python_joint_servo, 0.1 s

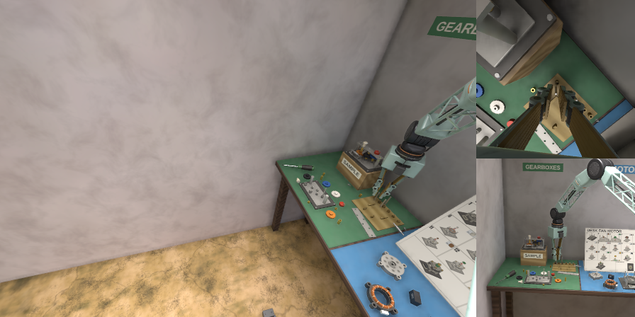R joints 1 53 83 0 43 6, 935 -20 887, 0 0 -100, -14 -99 0, 16. Torso joints 158. Camera 53 255 1598, 66 41 -63, 53 -85 0
arm.servo_j([0.023, 0.933, 1.450, 0.006, 0.757, 0.113])
arm.gripper.move(0.016)
torso.move(0.158)

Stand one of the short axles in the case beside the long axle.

arm.servo_j([0.023, 0.933, 1.450, 0.007, 0.758, 0.113])
arm.gripper.move(0.000)
